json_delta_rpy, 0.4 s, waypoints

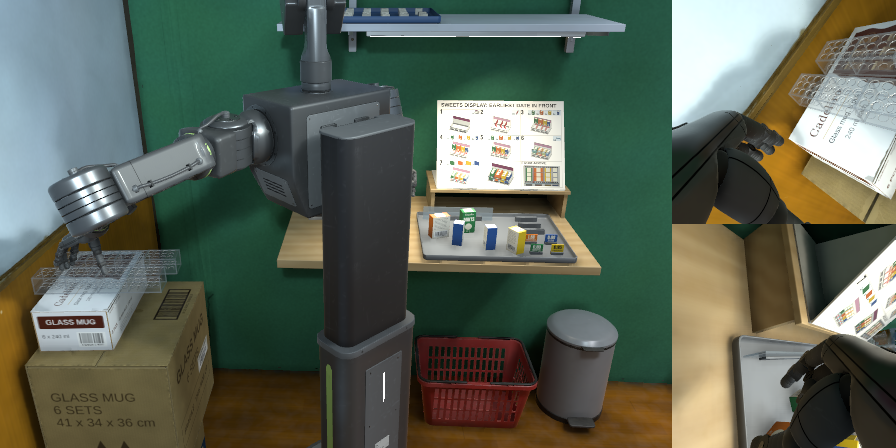R 297 -563 112, -35 7 -93, -9 -99 -5, 32, tips 13 9 105, 13 69 105, 5 37 62, -8 34 54, -18 33 48. L 342 430 181, 0 0 -100, -90 -43 0, 81, tips 13 10 103, 18 -89 104, 3 -90 105, -11 -90 102, -24 -88 86. Base. Camera -922 800 802, 69 -60 -40, -66 -75 0

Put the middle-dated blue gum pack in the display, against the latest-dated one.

{"right": {"position": {"x": -149.2, "y": -11.4, "z": -1.6}, "rotation": {"roll": -0.5, "pitch": 16.4, "yaw": 25.2}, "thumb": {"thumb_x": 0.0, "thumb_y": -0.3, "thumb_z": 0.0}, "index": {"index_x": 0.0, "index_y": 0.1, "index_z": 0.0}, "middle": {"middle_x": 0.0, "middle_y": 0.2, "middle_z": 0.3}, "ring": {"ring_x": 0.0, "ring_y": -0.1, "ring_z": 2.4}, "little": {"little_x": 0.3, "little_y": -0.3, "little_z": 1.7}}, "left": {"position": {"x": 0.0, "y": -0.7, "z": 0.4}, "rotation": {"roll": 0.1, "pitch": 0.0, "yaw": 0.0}}, "base": {"forward": 0.1, "left": 0.1, "turn_left": 0.0}}
